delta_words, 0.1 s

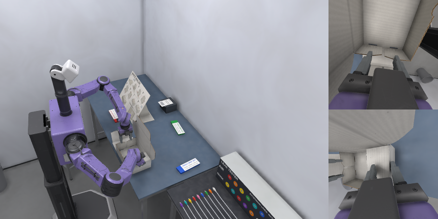R -96 1326 1151, 17 83 54, 57 36 -74, 43. L -222 1335 1353, 0 100 0, -89 0 -46, 62. Base. Camera 2222, 3 61 79, 100 -4 0

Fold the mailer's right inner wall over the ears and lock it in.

R right 1 down 20 away 5 tipnear 8 cw 3 tipright 5 close 4 L left 1 down 5 tipaway 0 open 1 B500500500
